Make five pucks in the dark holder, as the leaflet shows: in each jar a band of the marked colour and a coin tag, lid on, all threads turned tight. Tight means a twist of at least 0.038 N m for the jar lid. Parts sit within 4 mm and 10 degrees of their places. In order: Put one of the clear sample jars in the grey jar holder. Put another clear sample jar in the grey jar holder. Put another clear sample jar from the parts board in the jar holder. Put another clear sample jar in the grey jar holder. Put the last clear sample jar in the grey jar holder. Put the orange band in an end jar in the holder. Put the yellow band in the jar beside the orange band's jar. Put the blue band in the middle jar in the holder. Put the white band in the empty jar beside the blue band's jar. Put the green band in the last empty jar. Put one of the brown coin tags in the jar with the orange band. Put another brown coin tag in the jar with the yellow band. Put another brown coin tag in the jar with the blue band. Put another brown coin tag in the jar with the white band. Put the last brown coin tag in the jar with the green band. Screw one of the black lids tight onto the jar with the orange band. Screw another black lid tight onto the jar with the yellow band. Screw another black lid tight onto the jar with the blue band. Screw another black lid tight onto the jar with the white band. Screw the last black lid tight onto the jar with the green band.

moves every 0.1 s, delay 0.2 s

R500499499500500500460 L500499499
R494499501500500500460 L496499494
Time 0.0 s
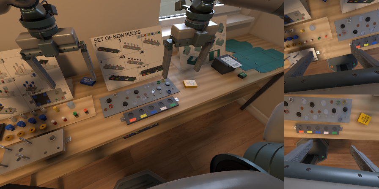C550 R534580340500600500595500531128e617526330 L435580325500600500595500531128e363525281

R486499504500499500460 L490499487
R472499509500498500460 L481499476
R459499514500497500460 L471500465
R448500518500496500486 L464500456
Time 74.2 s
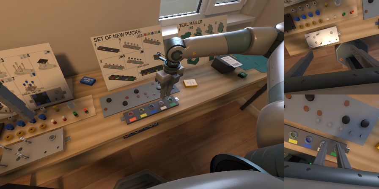C550 R524628351500600500582500557028e608547341 L402579283500600500595500531128e337532233

R437499506e439498523
R438499506
R438499505
R439500505
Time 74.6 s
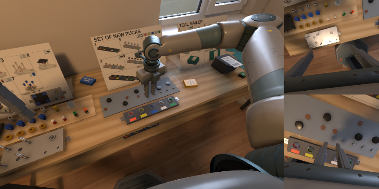C550 R503628352501600500582500558028e587545350 L402578283500600500595500531128e337532233

R445504505
R454509504
R470514503
R484515501
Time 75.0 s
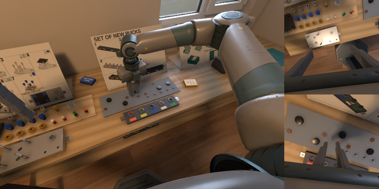C550 R485627354501600499582500558028e566545355 L402578283500600500595500531128e337532233

R494511500
hold
hold
hold
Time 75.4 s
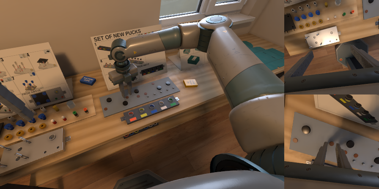C550 R475632355501600500582500558028e558549355 L402578282500600500595500531128e337532233

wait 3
R502499500
hold
R502499500
hold
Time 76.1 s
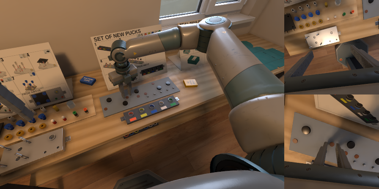C550 R474633355500600500582500558028e558549355 L402578282500600500595500531128e337532233

hold
R501504500
R502508500
R502510499
R501508499
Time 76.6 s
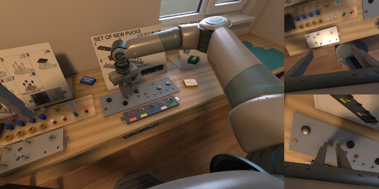C550 R475633355500600500582500558028e558549356 L402578283500600500595500531128e337532233

R501506499
hold
hold
hold
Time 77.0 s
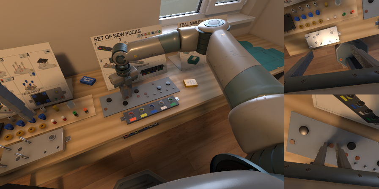C550 R475636355500600500582500558028e558551356 L402578282500600500595500531128e337532233

R501500500500500500484
hold
hold
hold
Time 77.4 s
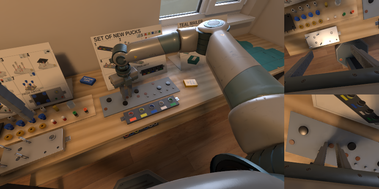C550 R475637355500600500582500558017e558552356 L402578282500600500595500531128e337532233

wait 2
R501490498
R502481495
R505473482e505481499
R509471467
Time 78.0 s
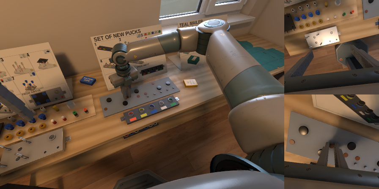C550 R475636355500600500582500558017e558551355 L402578282500600500595500531128e337532233

R513479451
R516488442
R516498442
R515503448
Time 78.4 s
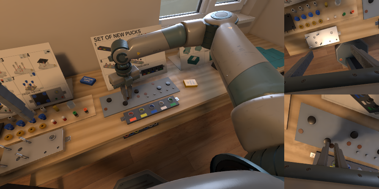C550 R478628344500600501582500558017e560545355 L402578282500600500595500531128e337532233

R511509461
R507512475e497507501
R504510488
R502505495
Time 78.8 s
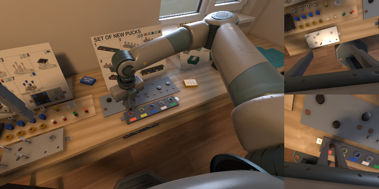C550 R482629329500600501582500558017e561545355 L402578283500600500595500531128e337532233

hold
R501500499
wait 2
R501502500
R501503500
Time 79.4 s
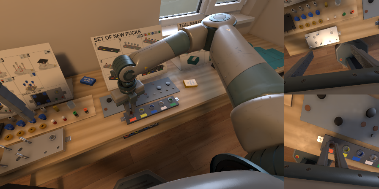C550 R483632326500600500582500558017e560547355 L402579283500600500595500531128e337532233

R500503499
R500501499500500500510
R501500499500500500508
hold
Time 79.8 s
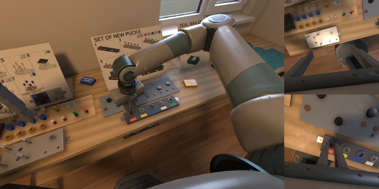C550 R483633326500600500582500558017e560548355 L402579283500600500595500531128e337532233

hold
hold
hold
R497491501
R490484502
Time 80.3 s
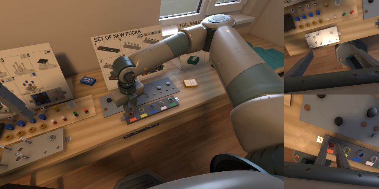C550 R483633326500600500582500558025e560548355 L402579283500600500595500531128e337532233

R473483507
R456488511500500500503
R442494516
R437498517e444501497
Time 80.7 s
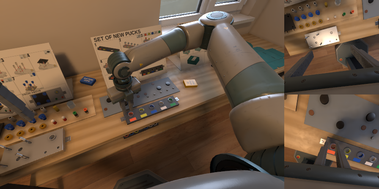C550 R477629327500600500582500558027e557546355 L402579283500600500595500531128e337532233

R439503516501500501500
R447507514
R463513510
R478516506
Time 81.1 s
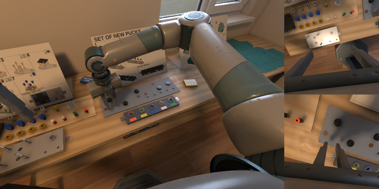C550 R459628332501600499582500558028e539545354 L402579283500600500595500531128e337532233

R491513503
hold
R500501500
hold
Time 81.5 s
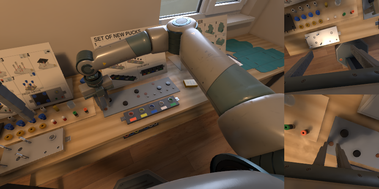C550 R449633335500600500582500557028e530549353 L402578283500600500595500531128e338532233

hold
R501504499
R501508499
R501510499
R500508499
